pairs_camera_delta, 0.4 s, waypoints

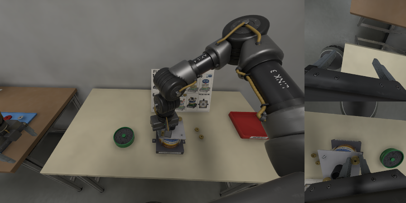R 50 150 574, 0 72 69, -96 18 -19, 24. L -563 196 528, 0 72 70, 5 -69 72, 110. Base. Camera 1520, 0 -72 -69

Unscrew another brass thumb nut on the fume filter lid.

R: position x=+0 y=-2 z=-1 rotation rx=+0.5 ry=-42.1 rz=-40.7 grip=-11 | L: position x=+0 y=+0 z=+0 | base forward=+0 left=+0 turn_left=+0.0
